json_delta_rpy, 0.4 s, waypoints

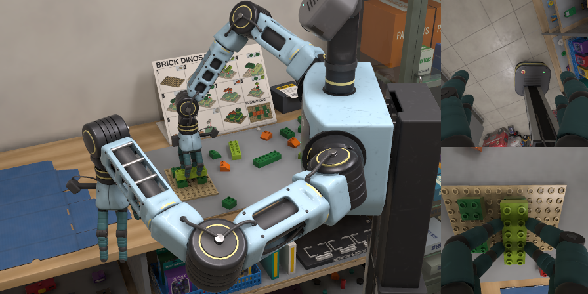R 445 -388 65, 0 3 -100, -38 93 3, 24, tips 18 -20 129, 19 20 130, -19 20 130, -19 -20 130. L 489 229 297, 0 0 -100, 0 -100 0, 112, tips 19 66 131, 19 -66 131, -19 -66 131, -19 66 131. Base. Camera 184 1136 1012, 9 -87 -49, -100 -9 -4

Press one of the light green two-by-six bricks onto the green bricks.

{"right": {"position": {"x": -0.7, "y": 1.4, "z": -4.3}, "rotation": {"roll": -0.7, "pitch": 0.0, "yaw": 0.0}, "grip": 0.09, "thumb": {"thumb_x": 0.0, "thumb_y": 30.1, "thumb_z": -14.9}, "index": {"index_x": 0.0, "index_y": -43.0, "index_z": -28.7}, "middle": {"middle_x": 0.0, "middle_y": -42.6, "middle_z": -28.9}, "ring": {"ring_x": 0.0, "ring_y": 43.0, "ring_z": -28.5}}, "left": {"position": {"x": 0.0, "y": 0.0, "z": -0.2}}, "base": {"forward": 0.0, "left": 0.1, "turn_left": 0.0}}
